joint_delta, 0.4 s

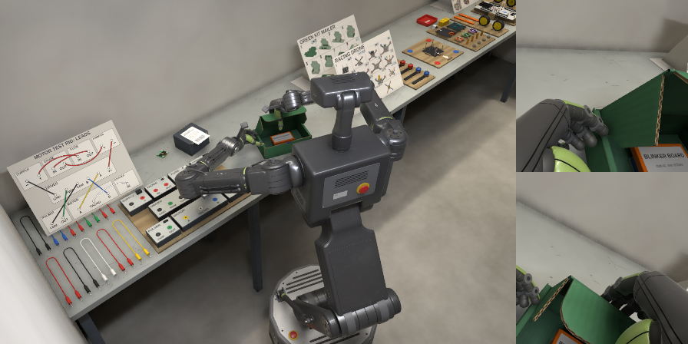R joints 92 13 -86 103 48 -93 88, 499 39 1021, 14 0 -99, 99 0 14, 80, tips 15 1 124, 21 96 126, 4 96 125, -12 95 121, -28 96 107. L joints 62 60 -81 108 60 -19 82, 513 120 924, 3 -82 -58, -100 -7 4, 59, tips 21 -12 125, 24 -88 126, 4 -84 125, -12 -88 122, -27 -88 109. Torso joints 409. Base. Camera -948 605 2212, 68 -22 -69, -34 -94 -3

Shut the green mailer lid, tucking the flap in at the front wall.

R495498505510518486504502t500498500i500499500m500500500r500500500l500501500 L495491492491497494497499t495501500i497503500m500499500r500500500l500498499 B500500500
